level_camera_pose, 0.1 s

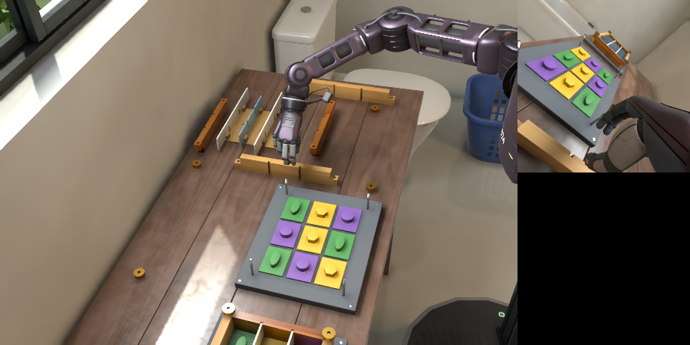R 18 981 1142, 0 100 -1, -35 -1 -94, 33, tips 13 15 105, 20 61 105, 5 61 105, -8 34 55, -18 32 50. Base. Camera 1076, -5 67 74, 100 7 0
R505745536500600499465499406033t500500500i500500500m500500500r500500500l500500500 B500500500

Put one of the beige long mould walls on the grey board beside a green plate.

R499751542499600500468499405029t500502500i499499499m500499499r500500499
